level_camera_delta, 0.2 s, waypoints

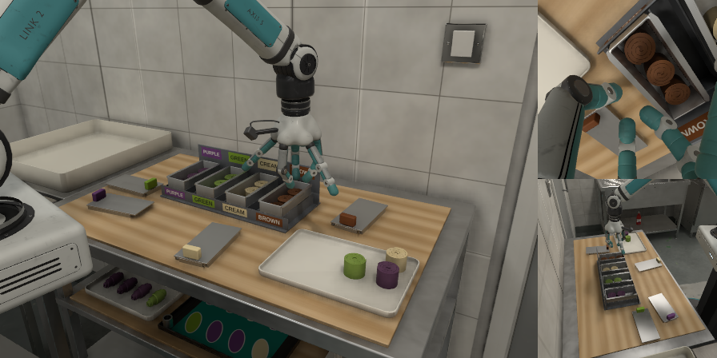R 54 373 893, 2 100 4, 60 -5 80, 27, tips 0 -22 147, 113 -37 129, 12 17 147, -12 17 146, -113 -37 129. Base. Camera 492, -1 39 92, 100 2 0

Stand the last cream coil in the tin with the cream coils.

R535500463499510501519t500491500i500500501m506508500r494509500l500500500 B500500500
